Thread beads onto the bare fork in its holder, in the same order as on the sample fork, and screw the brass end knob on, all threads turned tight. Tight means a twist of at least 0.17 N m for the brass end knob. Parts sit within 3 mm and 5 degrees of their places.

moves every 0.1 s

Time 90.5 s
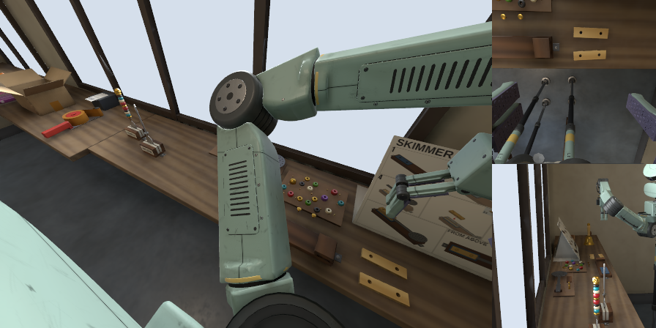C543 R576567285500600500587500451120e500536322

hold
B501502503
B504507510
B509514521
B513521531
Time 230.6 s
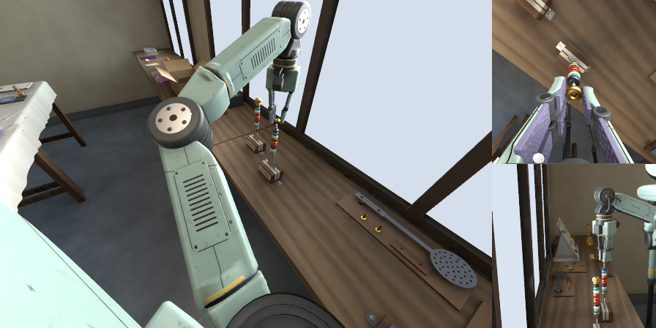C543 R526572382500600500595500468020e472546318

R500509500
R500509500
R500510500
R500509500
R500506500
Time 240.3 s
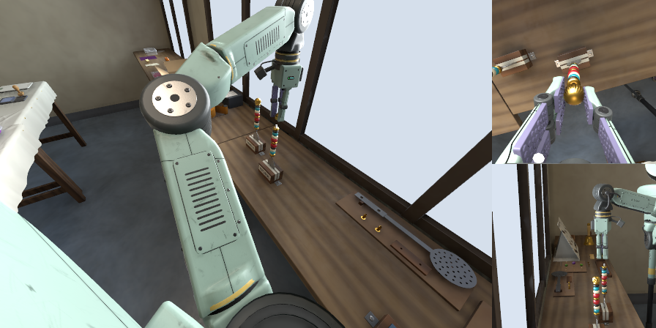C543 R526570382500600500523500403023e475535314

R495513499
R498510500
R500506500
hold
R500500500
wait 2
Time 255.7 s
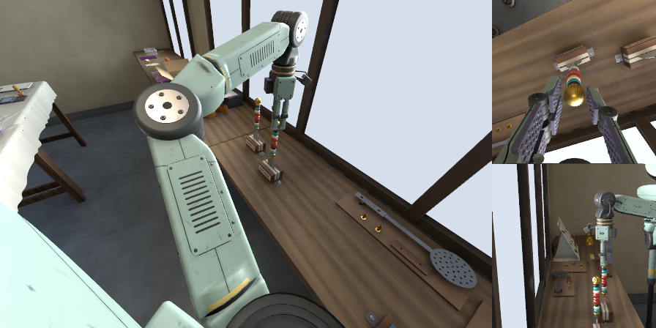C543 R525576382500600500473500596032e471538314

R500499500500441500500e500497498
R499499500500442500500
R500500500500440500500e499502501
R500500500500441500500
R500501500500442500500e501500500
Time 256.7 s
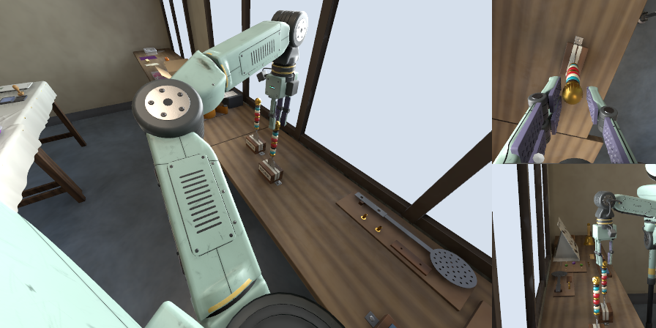C543 R525576382500600500432500427032e471537313

R500500500500442500500e500501501
R500500500500442500500
R500499500500441500500e501500501
R500499500500441500500
R500501500499455500480
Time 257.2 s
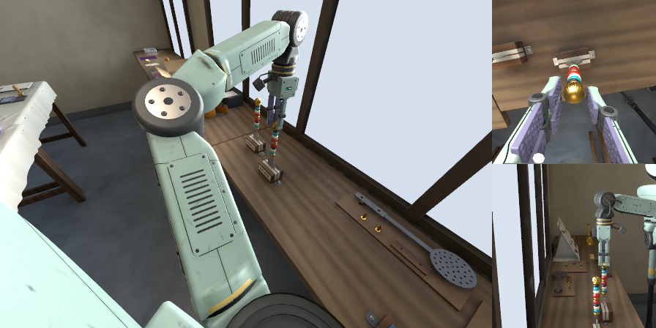C543 R525576382500600500542500409032e472536313

R500500500500478500500
hold
hold
hold
hold
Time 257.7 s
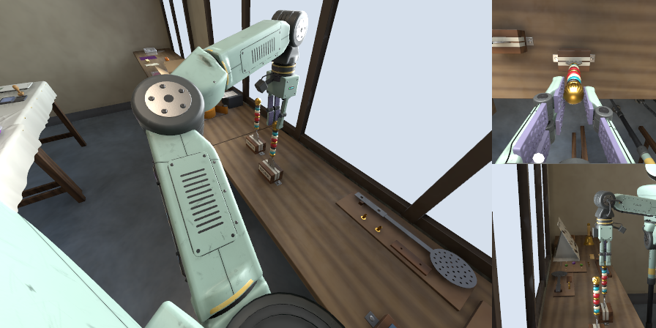C543 R525576382500600500552500415023e472535312

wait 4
R500501500
hold
hold
R500501500500521500500
R500501500500543500500
R500501501500550500500
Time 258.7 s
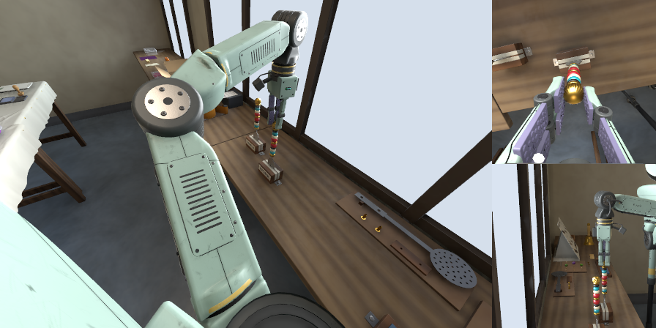C543 R525576382500600500523500403023e471537313

R500501501500551500500
R500501500500551500500
R500501500500550500500e498513506
R500501500500551500500
R501501500500551500500
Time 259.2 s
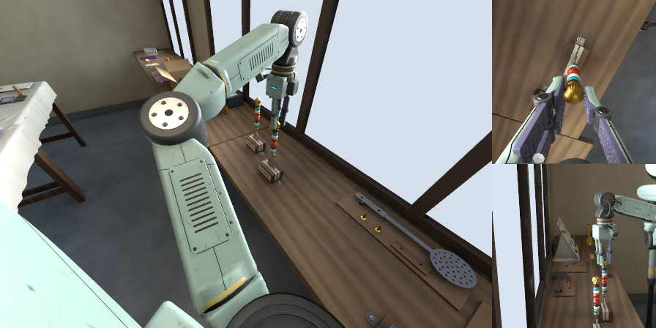C543 R525576382500600500440500420023e471543316

R501501500500550500500
R500501500500551500500
R500501500500551500500
R500501500500552500500
R500501500500552500500
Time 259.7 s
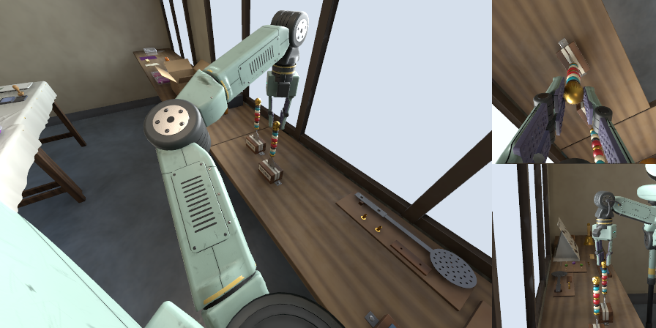C543 R525576382499600500401499512023e471547318

R500501500500551500500e499499499
R500501500500551500500
R500501500500551500500
R500501500500551500500
R500501500500551500500e499498499
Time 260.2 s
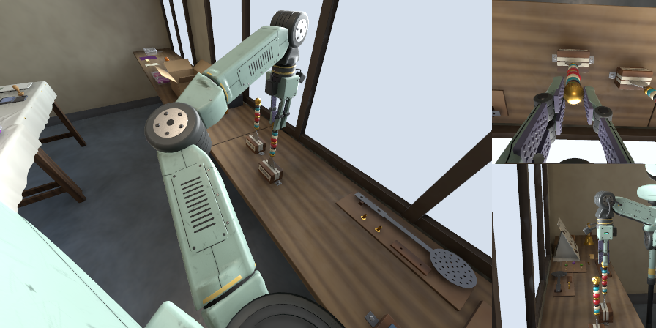C543 R525576382500600501454499589023e470549319

R500501500500551500500e500493498
R500501500500550500500
R500501500499551500500
R500500500499550500500e502499501
R500500500500551500500e500495498
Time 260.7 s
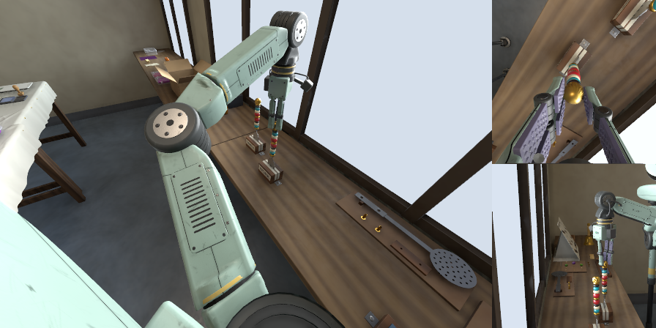C543 R525576382501600500547499588023e470548318

R500500500500551500500
R500500500500552500500
R500500500500550500500e501499500
R500500500500551500500e500495498
R500500500500551500500
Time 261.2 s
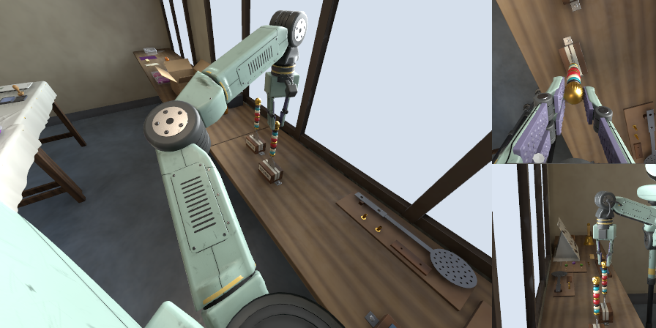C543 R525576382501600500599499512023e470547318

R500500500500551500500
R500500500500548500500
R500500500500530500500
R500500500500511500500
hold
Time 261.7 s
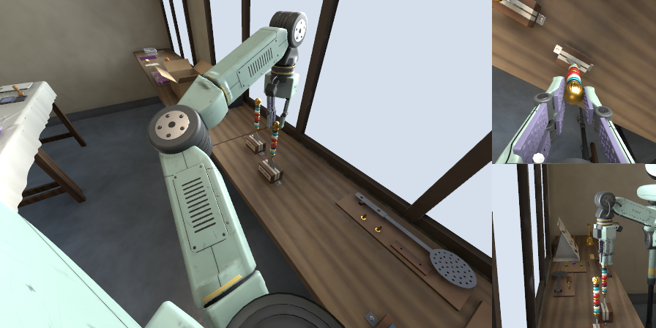C543 R525576382501600500586499449023e471550319

hold
R500500500500499500510
R500500500500500500509
R500500500500500500500
hold
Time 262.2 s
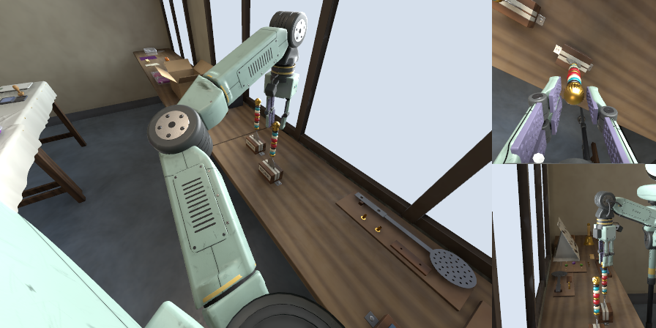C543 R525576382501600500586499449032e471550319

R500500500500496500500
R500500500500477500500
R500500500500457500500
R500500500500448500500
R500500500500445500500
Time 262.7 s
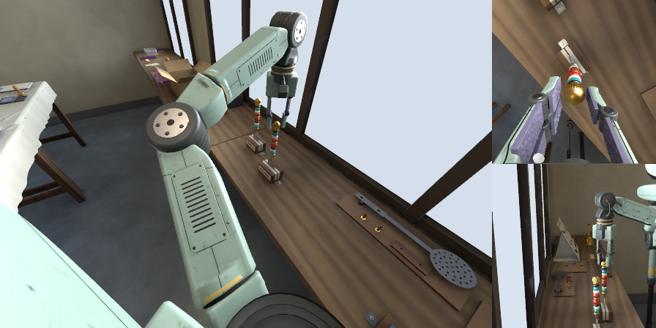C543 R525576382501600500600499491032e470548318

R500500500500446500500
R500500500500445500500
R500500500500445500500
R499500500500446500500e500488494
R500500500500446500500
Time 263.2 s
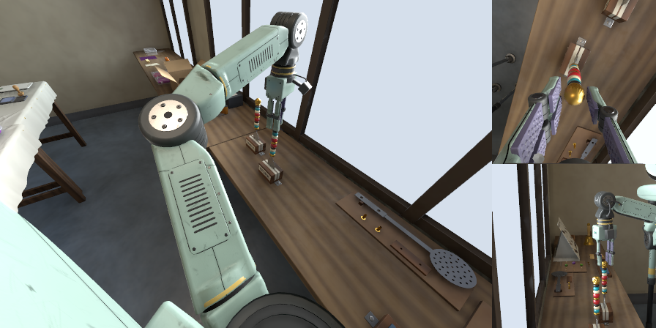C543 R525576382500600500559500581032e470543316

R500499500500445500500
R500499501500445500500
R500500500500445500500
R500500500501445500500e500494497
R500500500501446500500e499499499
